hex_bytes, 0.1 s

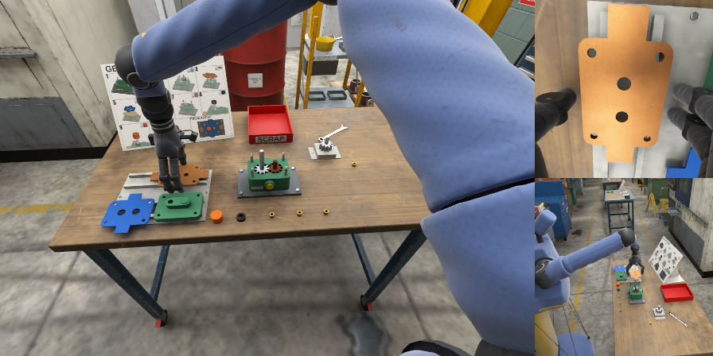R -287 557 578, -1 100 0, 6 0 -100, 106, tips 0 -65 177, 15 63 178, -15 63 178. Base. Head -12 45. Camera 587, 0 71 71, 100 0 0

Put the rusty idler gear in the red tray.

7FC8047BC80080080052B8008568018007C38018007C3801800800800800800
